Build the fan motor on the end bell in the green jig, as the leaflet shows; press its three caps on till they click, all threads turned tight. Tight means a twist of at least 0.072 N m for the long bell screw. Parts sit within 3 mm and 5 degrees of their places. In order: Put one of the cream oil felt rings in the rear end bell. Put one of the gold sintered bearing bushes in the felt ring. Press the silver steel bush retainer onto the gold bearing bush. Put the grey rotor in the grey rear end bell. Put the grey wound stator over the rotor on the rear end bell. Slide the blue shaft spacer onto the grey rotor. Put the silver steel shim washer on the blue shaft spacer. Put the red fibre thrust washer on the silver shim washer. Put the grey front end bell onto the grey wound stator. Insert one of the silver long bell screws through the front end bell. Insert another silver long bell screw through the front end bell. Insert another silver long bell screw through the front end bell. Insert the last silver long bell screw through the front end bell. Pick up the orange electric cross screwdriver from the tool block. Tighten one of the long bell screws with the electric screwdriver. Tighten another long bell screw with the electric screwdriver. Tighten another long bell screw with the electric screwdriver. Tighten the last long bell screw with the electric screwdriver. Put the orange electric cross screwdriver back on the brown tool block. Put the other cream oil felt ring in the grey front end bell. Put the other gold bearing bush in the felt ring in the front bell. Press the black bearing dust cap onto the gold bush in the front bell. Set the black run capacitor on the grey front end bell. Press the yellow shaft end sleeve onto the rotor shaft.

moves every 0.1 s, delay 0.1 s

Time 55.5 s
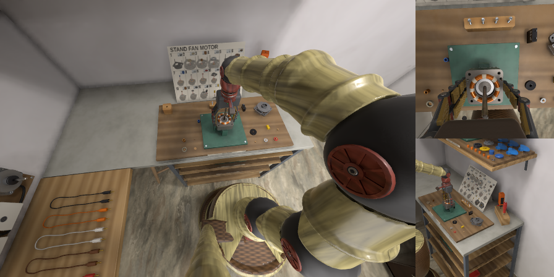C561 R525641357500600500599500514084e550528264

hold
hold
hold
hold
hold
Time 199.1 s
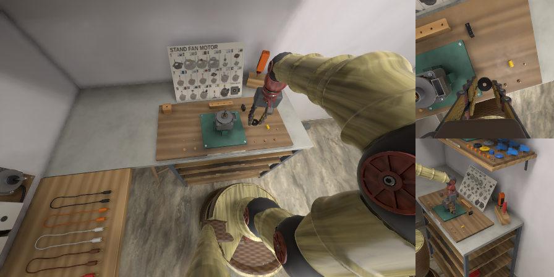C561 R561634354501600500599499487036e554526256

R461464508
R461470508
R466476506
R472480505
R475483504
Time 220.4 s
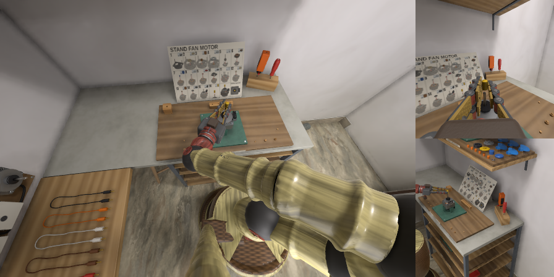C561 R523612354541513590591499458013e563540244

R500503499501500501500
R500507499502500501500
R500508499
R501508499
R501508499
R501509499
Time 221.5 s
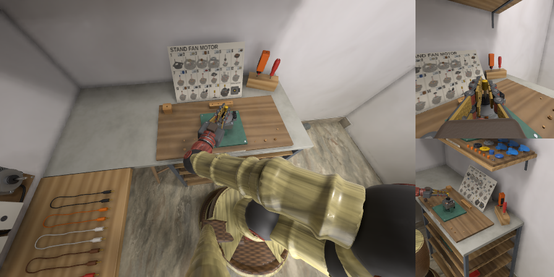C561 R522619354541512590591501458013e559542247

R501506499
R501508499
hold
hold
hold
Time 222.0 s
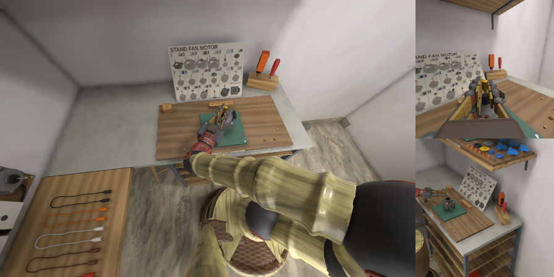C561 R522619355541510591591501458013e557542249

R502504500
R502501500
R502498500
R502495500
R502495499
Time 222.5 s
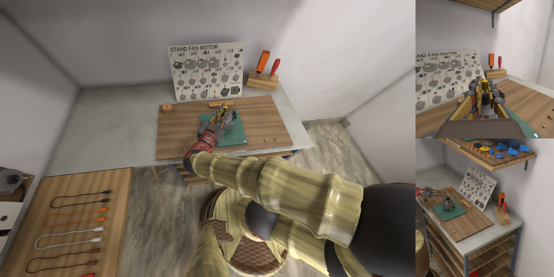C561 R522619354541512590591501458013e558542247

hold
hold
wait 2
R501499499
R501501499501500500511
hold
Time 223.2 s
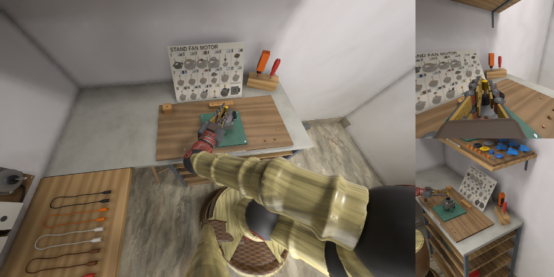C561 R523619354541512590591501458013e559542246

hold
hold
hold
hold
hold
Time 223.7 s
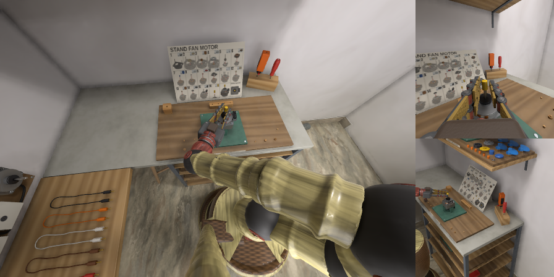C561 R523619354541512590591501458025e559542247

hold
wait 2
R498498493
R494497485
R489495473
R485492463
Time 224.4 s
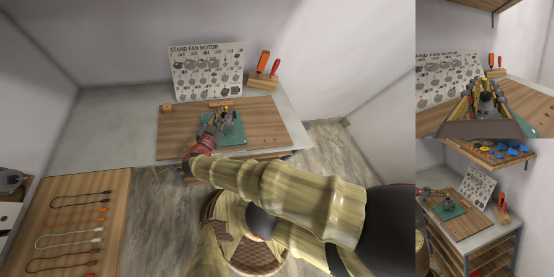C561 R521619350541512590591501459025e559542247

R482490459
R482489461
R487491470
R492494480
R497496490
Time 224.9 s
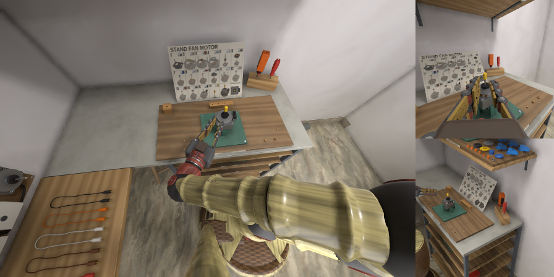C561 R512615332541512591591501459025e563541248

hold
hold
hold
hold
hold
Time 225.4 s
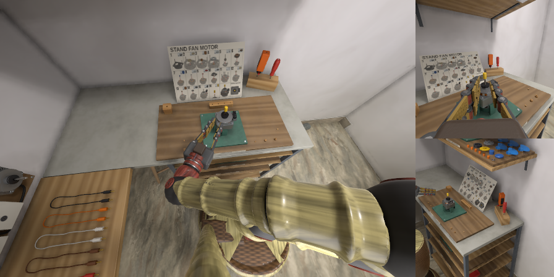C561 R512615331541512590591501458025e562541248

hold
hold
hold
hold
hold
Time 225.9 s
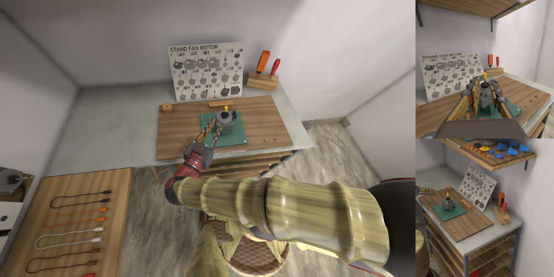C561 R512615331541512590591501458025e562541248

done
